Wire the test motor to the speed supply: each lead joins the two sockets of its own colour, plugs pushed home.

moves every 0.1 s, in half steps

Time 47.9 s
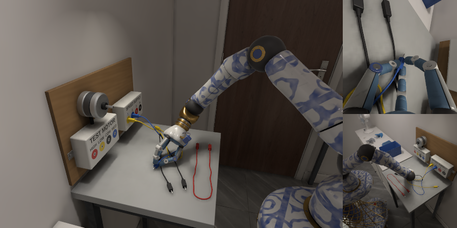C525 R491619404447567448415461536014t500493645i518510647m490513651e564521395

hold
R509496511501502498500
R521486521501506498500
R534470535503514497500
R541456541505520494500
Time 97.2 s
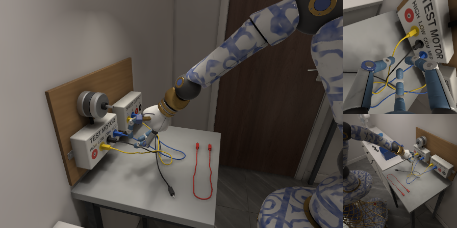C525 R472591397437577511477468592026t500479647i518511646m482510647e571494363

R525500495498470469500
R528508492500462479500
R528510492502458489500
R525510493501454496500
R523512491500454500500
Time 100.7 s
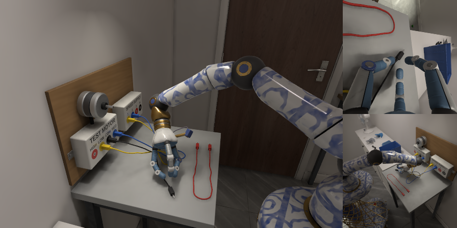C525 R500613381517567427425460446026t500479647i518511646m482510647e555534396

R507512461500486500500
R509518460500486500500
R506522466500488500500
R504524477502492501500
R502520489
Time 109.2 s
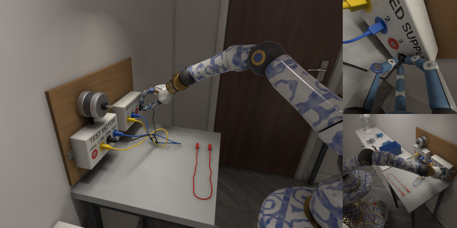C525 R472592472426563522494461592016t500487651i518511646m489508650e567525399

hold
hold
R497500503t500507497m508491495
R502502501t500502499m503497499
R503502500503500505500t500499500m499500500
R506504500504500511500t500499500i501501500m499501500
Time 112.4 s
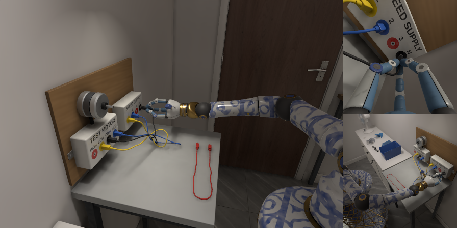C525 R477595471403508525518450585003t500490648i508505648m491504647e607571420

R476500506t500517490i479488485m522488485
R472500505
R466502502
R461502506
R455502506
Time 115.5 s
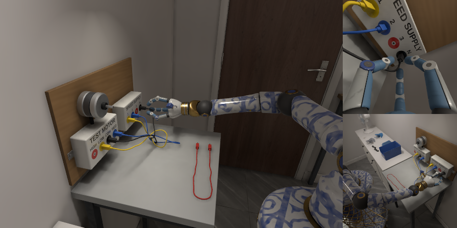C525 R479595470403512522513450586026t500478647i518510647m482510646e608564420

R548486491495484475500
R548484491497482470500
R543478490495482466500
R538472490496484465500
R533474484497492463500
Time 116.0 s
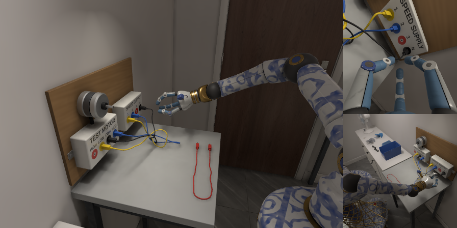C525 R490592467407535508490453588026t500479647i518510647m482510646e602532412

R529482475499500462500
R528490468497508463500
R525498466496518468500
R523504464495526475500
R523506464497532482500
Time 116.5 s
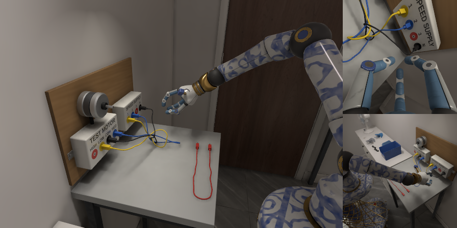C525 R498590460423562515485461591025t500479647i518510647m482510646e594511399

R522506466498536487500
R520506467498538493500
R519508469500538497500
R518508470498538499500
R518510470498538499500
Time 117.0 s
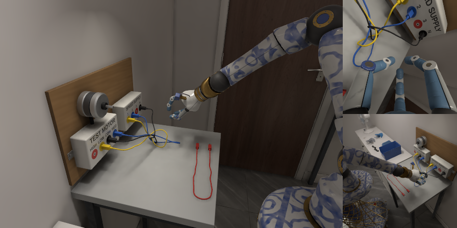C525 R504592452435566538515462591025t500479647i518510647m482510646e598503391

R518508468500538497500
R522508466501538498500e519502503
R523508462501538498500e507502501
R524510463500538500500
R523510462500538500500
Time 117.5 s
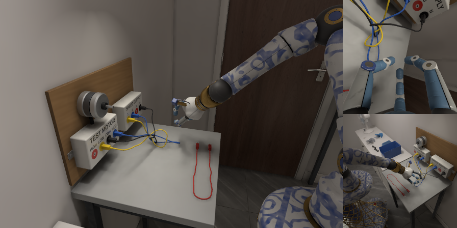C525 R510594444452567557544462581025t500479647i518510647m482510646e601502390

R523510462501538498500
R524510463500538497500
R524510463500540497500
R523510464501540498500
R523510462501538498500e462506498
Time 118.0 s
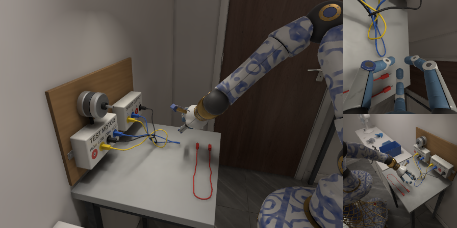C525 R516597434474566570569462561025t500479647i518510647m482510646e592501387

R524510460498538499500e463508500
R524512460500538497500e459510501
R527518460500540497500
R526524464500538497500
R523532470501534498500
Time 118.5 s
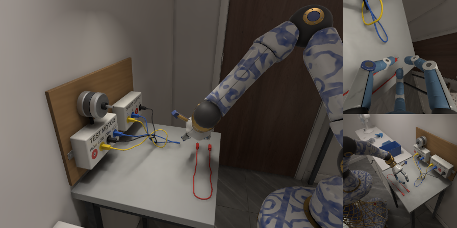C525 R524601424500567574586462535025t500479647i518510647m482510646e582504388

R519540482501528498500
R514546493498522499500
R509542502498516499500
R503532505500508500500e484530521
R502520504500504500500
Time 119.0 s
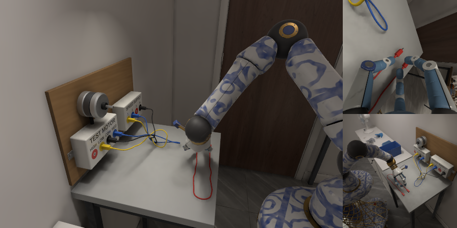C525 R527611422513567573590461519025t500479647i518510647m482510646e574512392

hold
hold
hold
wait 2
R500500506
R501502514
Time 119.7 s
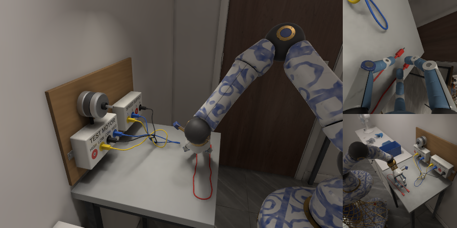C525 R527613423514567573590461518025t500479647i518510647m482510646e573513393

R500508527500498500500
R501512538
R503518542
R504522535500498500500
R502524523
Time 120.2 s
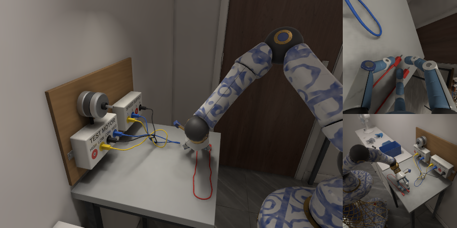C525 R528616432513567573590461519025t500479647i518510647m482510646e575516396

R501520511
R500514503
R500506500
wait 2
R501502498t500497501
hold
Rt500496502
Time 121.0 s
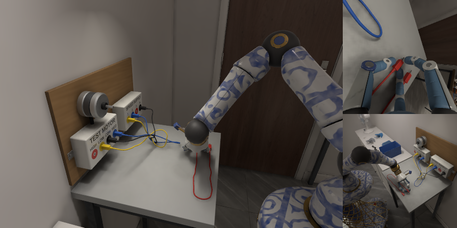C525 R528619433513567573590461520024t500481646i518510647m482510646e574518398

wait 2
Rt500505501m511494500
Rt500515501
hold
Rt500511499m509494498
Rm514487494
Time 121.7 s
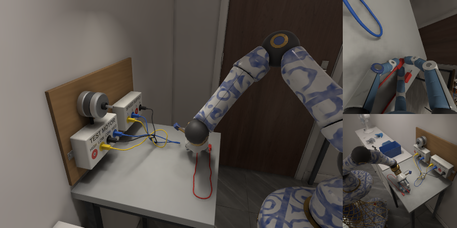C525 R528619433513567573590461520015t500490649i518510647m488511650e574518398

Rt500506498m513485494
hold
Rt500507497
hold
hold
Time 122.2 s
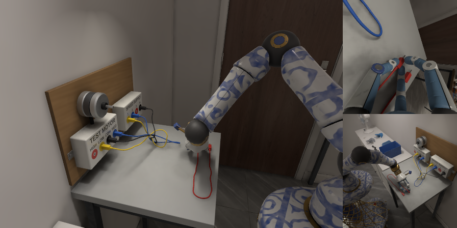C525 R528619433513567573590461520015t500490650i518510647m489511651e574518398

R500484500
R498466499500498500500
R491446492500490500500
R483434483500480500500
R467436468499470502500e529450464
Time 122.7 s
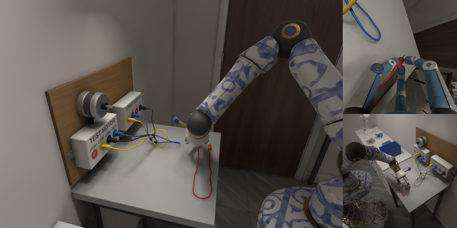C525 R527611432509567574589461524015t500489650i518510647m490510650e578510392

R454448455499464502500e520462467
R444466446500462500500e507474474
R439478442500460500500e497484479
R438484441499460502500e496488483
R438486441499460502500e495492485
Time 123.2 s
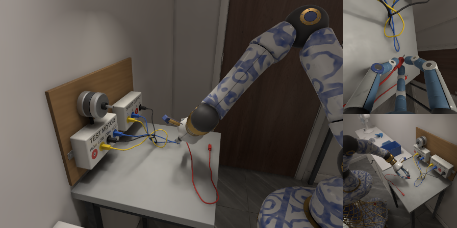C525 R511600417482567572575462554015t500489650i518510647m490510650e580503386

R438486441499460502500e495494488
R436486442499460502500e495494490
R436486442499460502500e494496492
R438486441499460502500e494498495
R436484439499460502500e494500495
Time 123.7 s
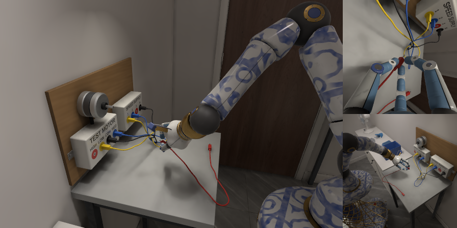C525 R495597403460567563554462575015t500489650i518510647m490510650e578502383

R436484442499460502500e494502498
R436486442499460502500e492506501
R436486442499460502500e489508504
R435486444499460502500e488510505
R432486447499460502500e483512507
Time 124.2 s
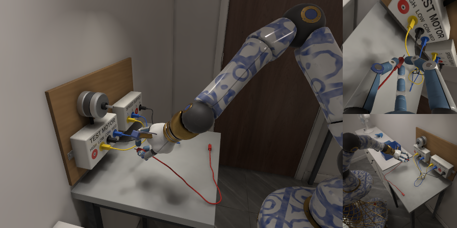C525 R476593385439567542521462590015t500489650i518510647m490510650e575503383

R430490458499464502500e481518510
R433494471499468502500e478522513
R438500486499474502500
R446502498499480502500
R459504504499488502500
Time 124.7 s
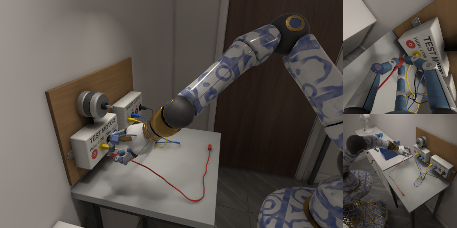C525 R459592378430567525497463593015t500489650i518510647m490510650e569508386

R471502506
hold
R496500502
hold
hold
hold
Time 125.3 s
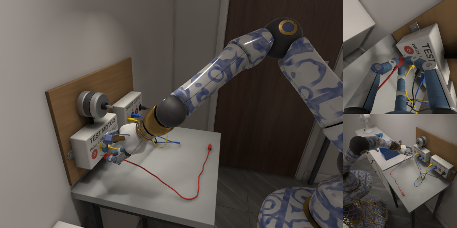C525 R455592379429566523495463593015t500489650i518510647m490510650e567510386

R494498500502502501500
R487496502503504503500
R483498501503506503500
R485498502
R487498502
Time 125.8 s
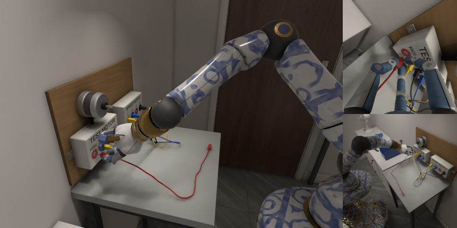C525 R452591380429565526499461592015t500489650i518510647m490510650e564511386

R489500504
R492502503
R493504505
R493504505
R493504505
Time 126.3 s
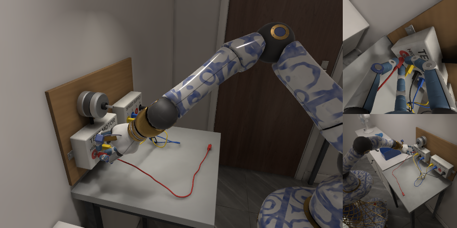C525 R450592381429565526499462592015t500489650i518510647m490510650e563513386

R495502503
R493500502
R490498502
R490498502
R490500502
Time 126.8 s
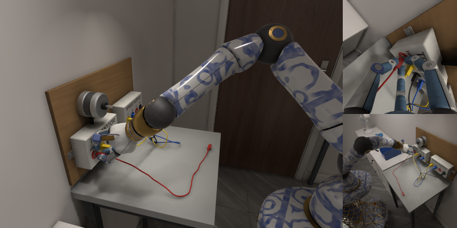C525 R448592381429565526499462592015t500488650i518510647m490510650e562513386

R493500502
R493500502
hold
hold
R499500502t500507497m509491495
Rt500502499m503497499
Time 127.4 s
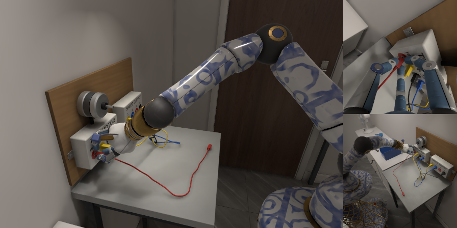C525 R448592381429565526499462592015t500488650i518510647m490510650e561513385

R502500501503498505500t500499500m499500500
R504502501505498512500t500499500i501501500m499500500
R507506501507496522500t500499499i502501500m498501499
R511508499511494530500t500498499i503502500m498501499e513546552
R513510498511494536500t500494499i505503500m495502499
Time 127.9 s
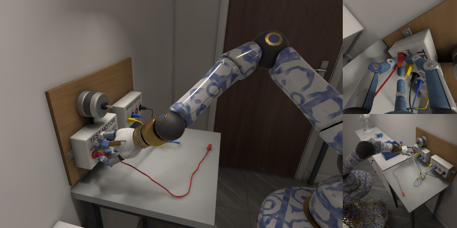C525 R450593381418550528503456590021t500485650i520511647m487511650e563518391

R510508498510494538500t500491498i507504500m493502498
R510510498510494540500t500495498i504503500m495500498
R510510498510494540500t500499498i501501500m498499498
R508512499510494538500t500502499i498499500m500498499
R507512498509496532500i497498500m501498499
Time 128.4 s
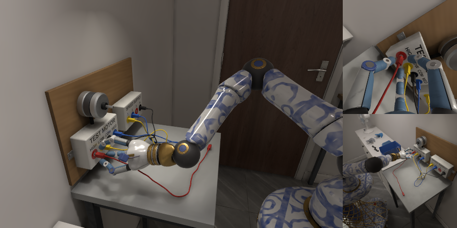C525 R452595380405519526514451586030t500480647i524514647m482511647e565537405

R506510500506496524500i496498499e503564524
R504506501504498517500i496498500
Ri496498500
Ri496497500
hold
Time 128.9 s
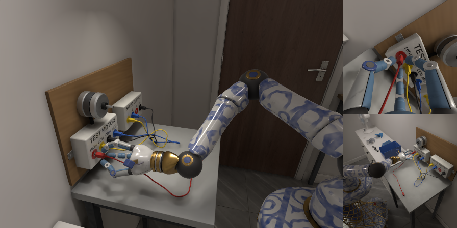C525 R452596380404509525518450585025t500480647i519511647m483510647e566547408

R500500500
hold
Ri499500500
Rt500504499i498499500m503498499
R502502501t500506499i496498500m505497499
R502504501i496498500m505497500
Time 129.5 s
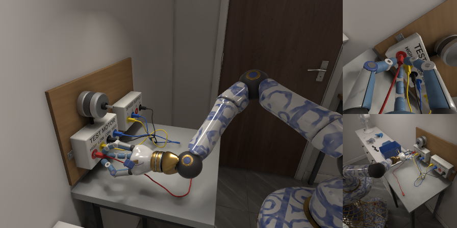C525 R452596381404509525518450585016t500485646i515508647m486508646e565547408

R502502501499498502500t500504500i496498500m504498500
Rt500504500i496498500m504498500
R500500500500500500500t500504500i496498500m505498500
Rt500504500i496497500m504498500
R498498499t500504500i496497500m504497500
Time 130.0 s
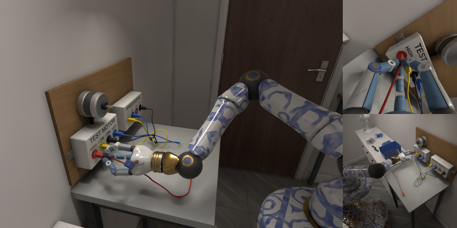C525 R452596381403509525517450585005t500490646i510505647m491505647e566547408

R496496502t500502501i495497500m500499500
R490496502t500503499i496498498m505497498
R483498504t500509495i488494493m513493493
R478500504t500515491i482490487m520489487
R475500505t500516491i481489487m522488486
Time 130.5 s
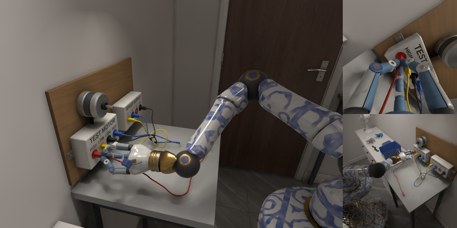C525 R451596381404509525518450585002t500491646i507504646m491504647e565547408

R473500506t500516491
R467500508i481489487
R461500508
R455502509
R454502510
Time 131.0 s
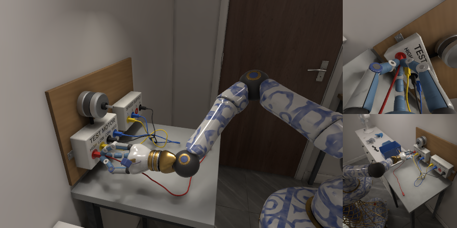C525 R450595381404509525518450585002t500491647i507504646m491504646e564547407

R457502510
R467502508
R478502504
R489502501
R498502499
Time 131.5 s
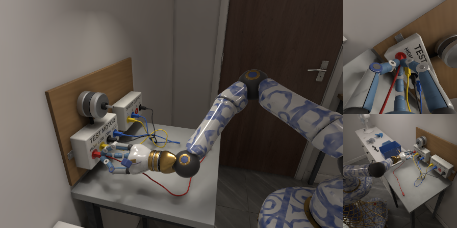C525 R451596381404509525518450585002t500491646i507504646m491504647e564547407

R501500498
R503500497
R503500497
Rt500511494i486492491m516491490
Rt500512493i484491489m518490488
Rt500514492i482490488m520489487
Rt500516491i480489486m521488485
hold
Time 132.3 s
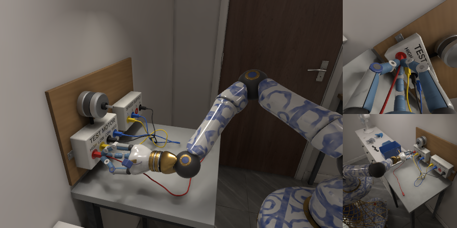C525 R451596381404509525518450585001t500492646i507504647m492504647e565547408

R500498500500500500500
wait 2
R501500498
Rt500515491i481489486
Rt500511494i486492490m516491489
Rt500499497i498499496m504498495
Rt500490500i508505500m493505499
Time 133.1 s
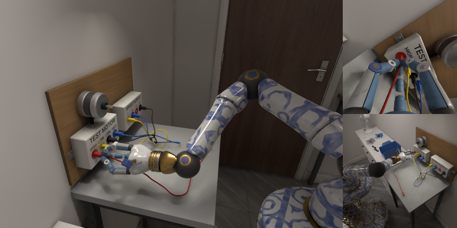C525 R451596381404509525518450585003t500490646i508504646m491504646e565547407

Rt500488500i511506500m490506499
Rt500489501i511506501m489507500
Rt500495501i505503501m494503501
Rt500499501m498501501
Rt500501500
Rm501500500
hold
